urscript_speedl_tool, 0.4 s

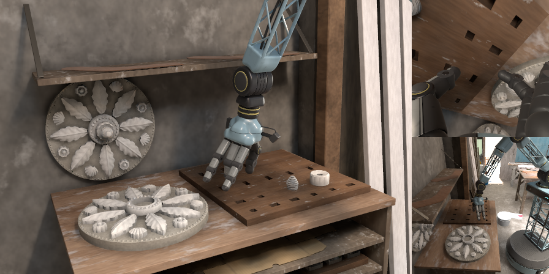R 81 446 1215, -14 99 11, -61 0 -80, 73, tips 0 -51 176, 30 119 162, 0 45 176, -30 124 157. Base. Camera 541, -1 27 96, 100 5 0

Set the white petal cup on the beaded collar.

speedl(in_tool([0.165, -0.229, -0.021, -0.01, 0.18, -0.10]), a=5)
rq_move(149)
set_thumb([0.000, 0.010, -0.001])
set_index([0.000, 0.000, 0.000])
set_middle([0.000, -0.017, -0.007])
set_ring([0.000, -0.004, 0.004])
set_base([0.000, 0.000, 0.000])
